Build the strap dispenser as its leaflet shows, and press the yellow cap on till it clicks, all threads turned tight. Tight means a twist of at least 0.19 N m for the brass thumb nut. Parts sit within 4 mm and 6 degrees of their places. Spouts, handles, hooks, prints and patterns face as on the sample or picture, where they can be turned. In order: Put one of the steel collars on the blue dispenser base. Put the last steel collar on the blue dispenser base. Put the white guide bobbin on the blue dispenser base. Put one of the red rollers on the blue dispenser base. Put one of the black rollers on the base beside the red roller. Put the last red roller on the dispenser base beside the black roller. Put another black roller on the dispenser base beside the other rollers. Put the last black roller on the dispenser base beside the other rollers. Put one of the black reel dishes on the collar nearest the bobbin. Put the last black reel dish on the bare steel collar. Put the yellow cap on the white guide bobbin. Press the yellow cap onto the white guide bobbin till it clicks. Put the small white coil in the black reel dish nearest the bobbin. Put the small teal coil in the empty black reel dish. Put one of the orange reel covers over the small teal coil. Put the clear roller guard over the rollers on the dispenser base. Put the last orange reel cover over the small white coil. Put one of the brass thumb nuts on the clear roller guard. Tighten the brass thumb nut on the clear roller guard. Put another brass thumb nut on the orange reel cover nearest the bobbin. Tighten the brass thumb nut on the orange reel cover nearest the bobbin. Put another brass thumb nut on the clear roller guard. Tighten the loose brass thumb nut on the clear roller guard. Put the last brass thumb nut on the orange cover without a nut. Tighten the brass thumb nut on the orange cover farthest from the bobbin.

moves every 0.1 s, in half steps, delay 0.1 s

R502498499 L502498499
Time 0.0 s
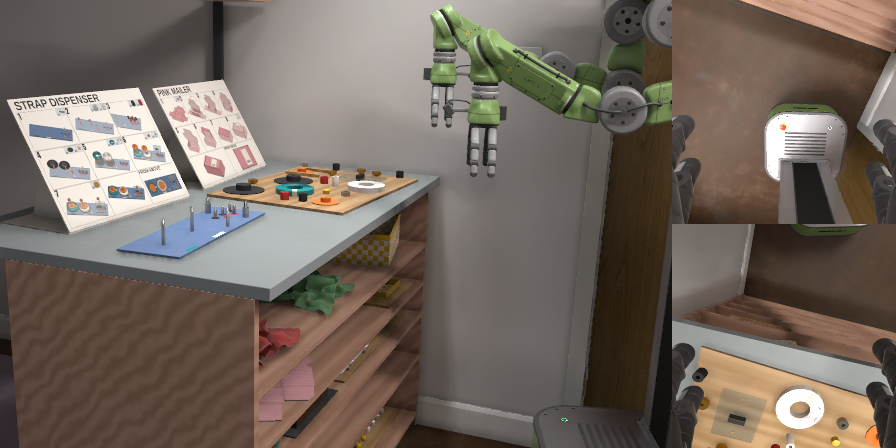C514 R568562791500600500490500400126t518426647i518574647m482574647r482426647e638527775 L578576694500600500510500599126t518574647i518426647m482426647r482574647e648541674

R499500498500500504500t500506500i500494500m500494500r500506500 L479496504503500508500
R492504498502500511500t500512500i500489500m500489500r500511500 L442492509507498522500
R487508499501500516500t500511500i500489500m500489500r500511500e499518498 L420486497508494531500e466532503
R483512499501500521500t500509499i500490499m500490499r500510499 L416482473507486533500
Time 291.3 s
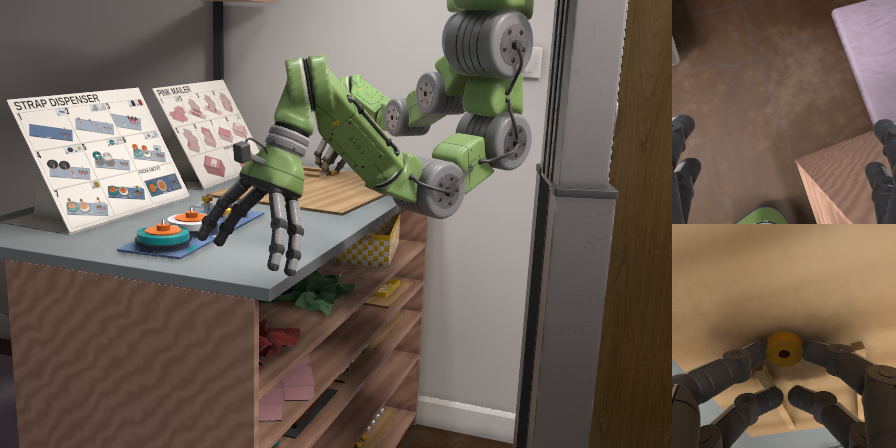C514 R492606840474594522434500425021t518482646i518519646m482507641r482495641e543558758 L467580524467591474425492566126t518574647i518426647m482426647r482574647e537567580

Ri500477491r500509497
hold
hold
R500482496
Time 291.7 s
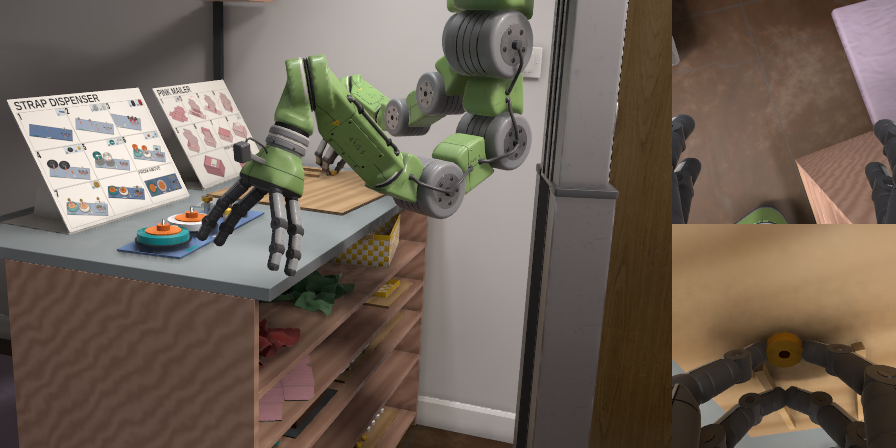C514 R492606840474594522434500425021t518482646i518519646m482507642r482495642e543558758 L467580524467591474425492566126t518574647i518426647m482426647r482574647e537567580

R496464486500498500500
R484452460502494499500t500512496i500483494m500497499r500502499
R475456431500490500500t500510496i500485495m500499500r500501500
R466470410500486500500t500512496i500483494m500497499r500503499
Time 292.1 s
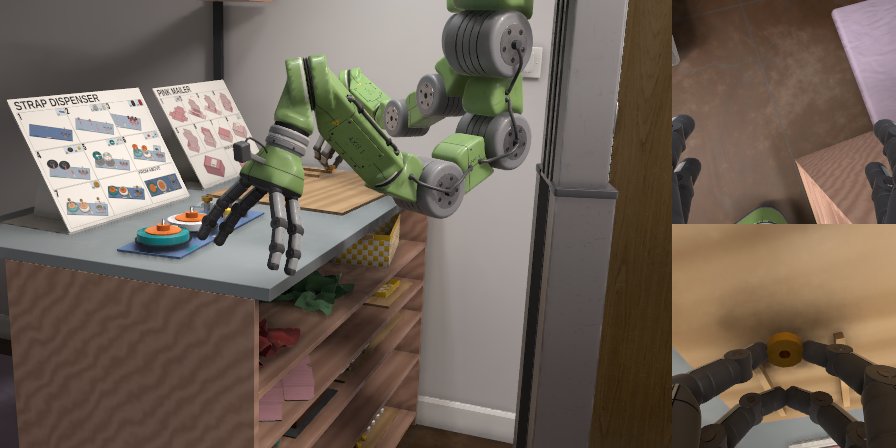C514 R490599834474594522437500423022t518482647i518520646m482507642r482495642e542560753 L467580524467591474425492566126t518574647i518426647m482426647r482574647e537567580

R463484400500484500500t500514494i500481493m500494497r500505497
R460492400500484500500t501516494i500479492m500492496r500508496
R460492400498484501500t501518493i500476491m500490495r500509495
R460492400498484501500
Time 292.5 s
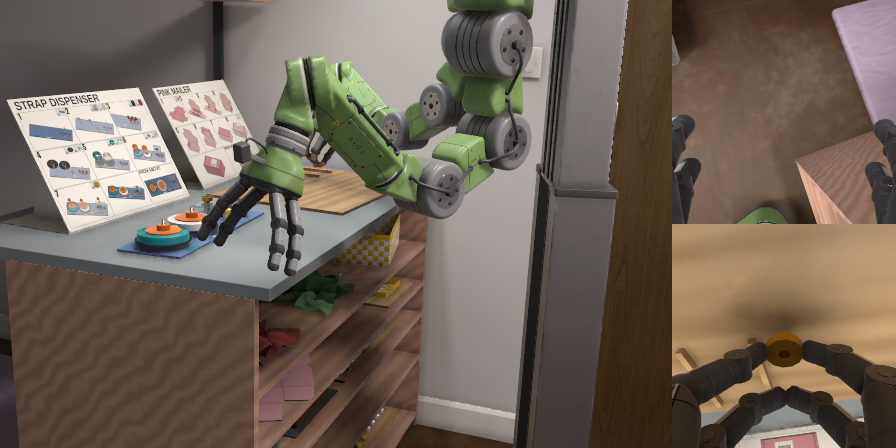C514 R481596813471594519446501416021t518482647i518520646m482507642r482495642e540567742 L467580524467591474425492566126t518574647i518426647m482426647r482574647e537567580

R462492399500484500500t500517493
R461492397499484498500i500476490
R462492399497484499500
R460492400498484501500
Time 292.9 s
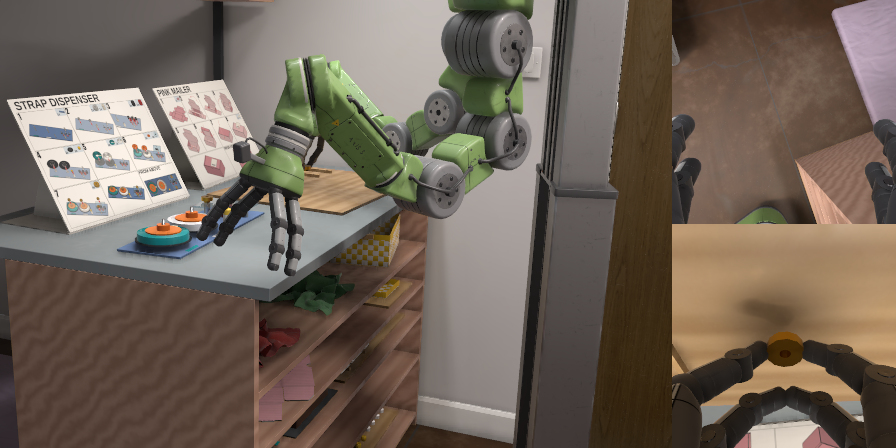C514 R471594791469594516456500410021t519483646i518520647m482507642r482495642e539571731 L467580524467591474425492566126t518574647i518426647m482426647r482574647e537567580

R461494402500486500500
R461494402500486500500
R463492400498484501500t500511496i500482494m500497499r500502499
R463492400498484501500t500513495i500480492m500495498r500505498
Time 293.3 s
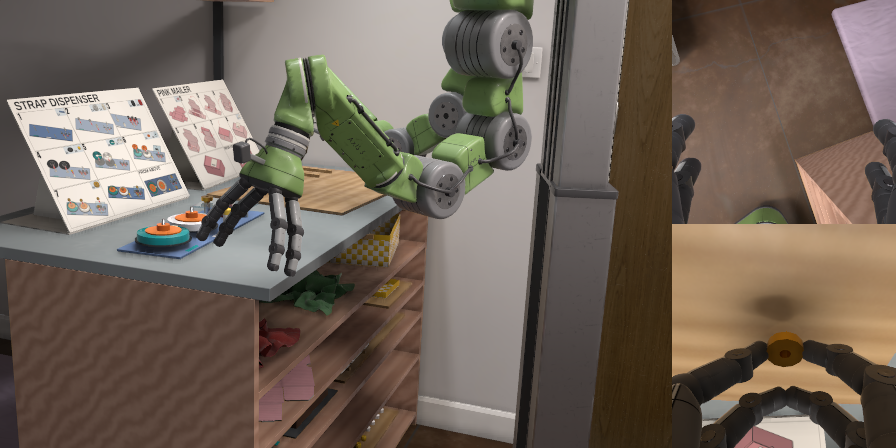C514 R462593769468594512466501406021t519483647i518520647m482507642r482495642e537573722 L467580524467591474425492566126t518574647i518426647m482426647r482574647e537567580

R463494400497484499500t500508497i500487496m500502501r500498501
R461494402499484498500i500488496r500498501
R461494402500484500500m500502501
R463492400498484501500
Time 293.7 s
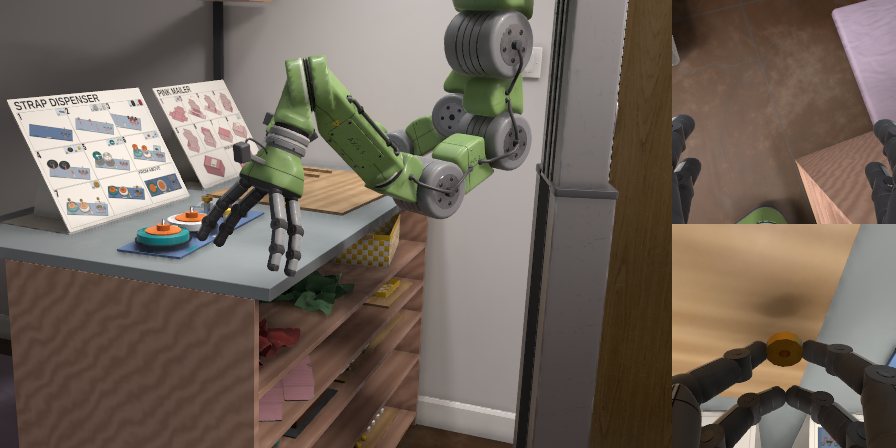C514 R453592747467594508478501403022t519482647i518520647m482509643r482493643e533573714 L467580524467591474425492566126t518574647i518426647m482426647r482574647e537567580

R463492400498486501500
R463492400498486501500t500509497i500487496m500499500r500501500
R462492403498484501500i500488496m500501500r500499500
R462492403498484501500i500487496m500499500r500501500
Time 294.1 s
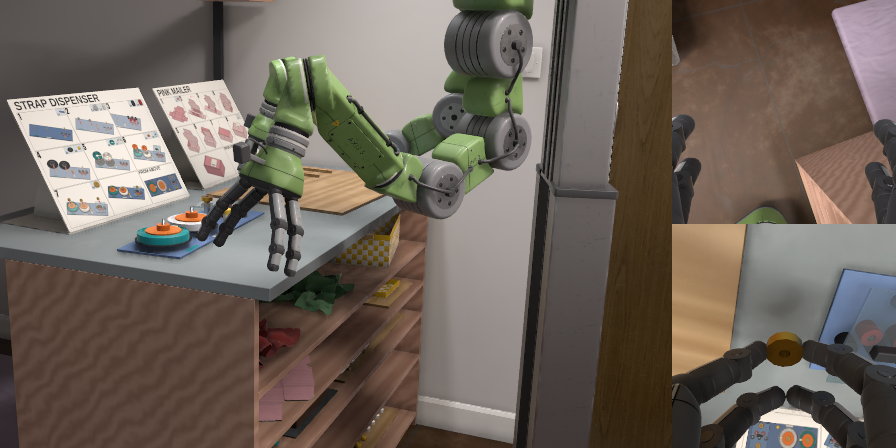C514 R443591725466594504489500401022t519482647i518520647m482509643r482493643e528571707 L467580524467591474425492566126t518574647i518426647m482426647r482574647e537567580

R464492402498484501500t500511496i500485495m500497498r500503499
R463492400500484500500t500513495i500483494m500495497r500505498
R463492400500484500500t500514494i500480492m500493496r500506497
R464492402498486501500t500516493i500478491m500492496r500508496
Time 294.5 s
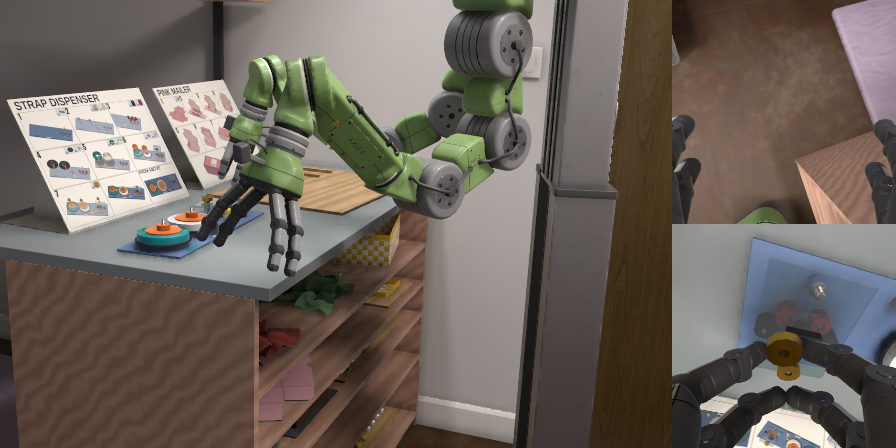C514 R434590703466594500501501400022t519482647i518520647m482507642r482494642e521568699 L467580524467591474425492566126t518574647i518426647m482426647r482574647e537567580

R465492404498486501500t500517493i500476490m500490496r500510495
R464490402498484501500
R463492405499484503500r500509496
R466494413499486503500
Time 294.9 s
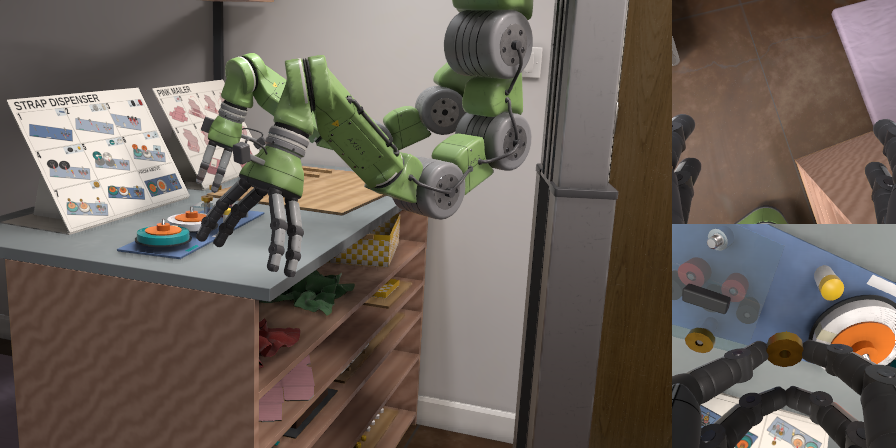C514 R425588681467594496512500401021t519483646i518520646m482507642r482495642e514562690 L467580524467591474425492566126t518574647i518426647m482426647r482574647e537567580

R472494423498488501500
R479500440498490501500
R486508459498492501500
R493516481
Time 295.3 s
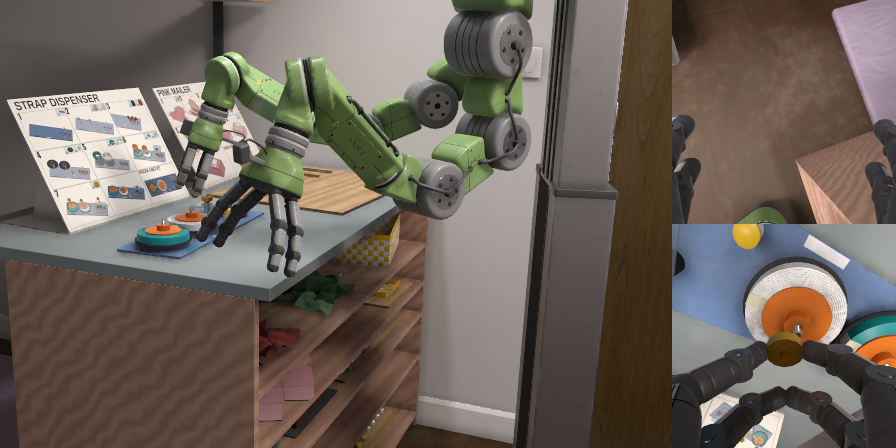C514 R418589665467594494520500402021t519483646i518520646m482507642r482495642e509558684 L467580524467591474425492566126t518574647i518426647m482426647r482574647e537567580

R499518498
R502512503t500512496i500483494m500497499r500503499
Rt500507497i500489496m500503501r500497501
hold
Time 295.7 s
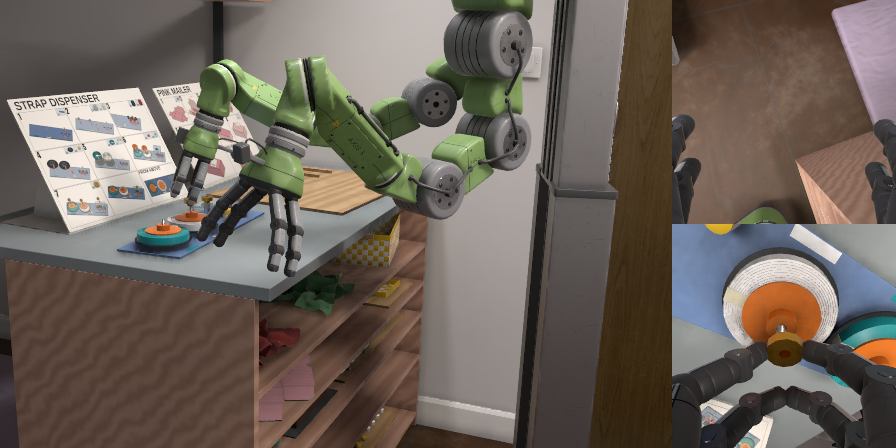C514 R418592663467594493521500402021t519482647i518520647m482507643r482495642e510559684 L467580524467591474425492566126t518574647i518426647m482426647r482574647e537567580

Rt500508497
Ri500489497
hold
R502498503
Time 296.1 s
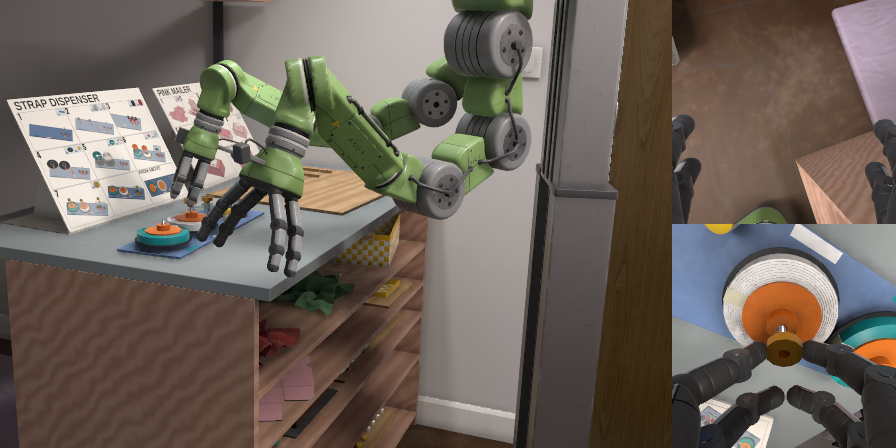C514 R418592664467594493521500402022t519482647i518520647m482509643r482492643e510559684 L467580524467591474425492566126t518574647i518426647m482426647r482574647e537567580

R503498505
hold
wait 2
R501500502
R501502502
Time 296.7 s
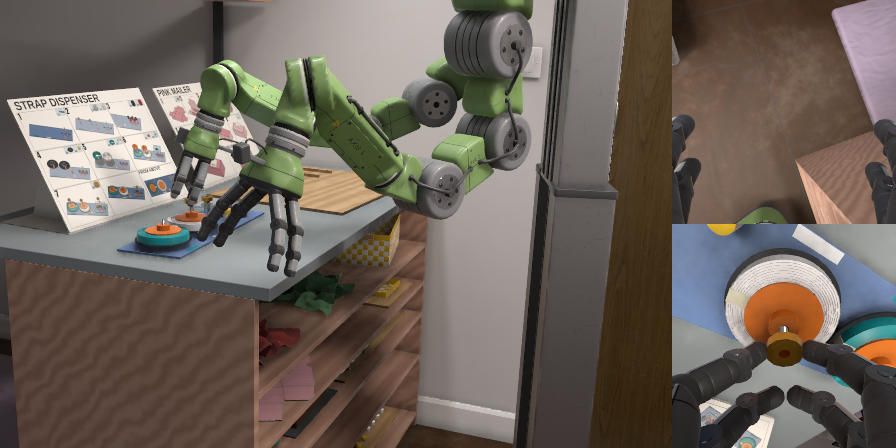C514 R418592664467594493521500402022t519482647i518520647m482509643r482492643e510559684 L467580524467591474425492566126t518574647i518426647m482426647r482574647e537567580

R504502502
R504502502
R503504501
R503506501
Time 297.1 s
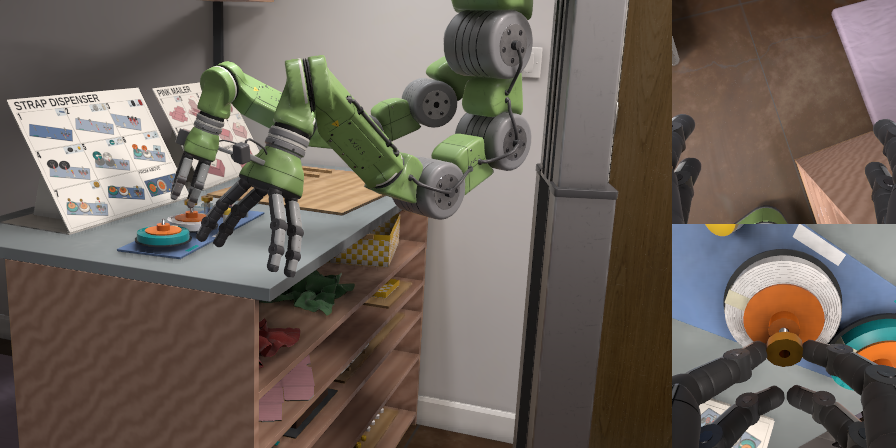C514 R418593664467594493521500402022t519482647i518520647m482509643r482492643e510559684 L467580524467591474425492566126t518574647i518426647m482426647r482574647e537567580

R503506501
R502508503
R501504502
R503502501
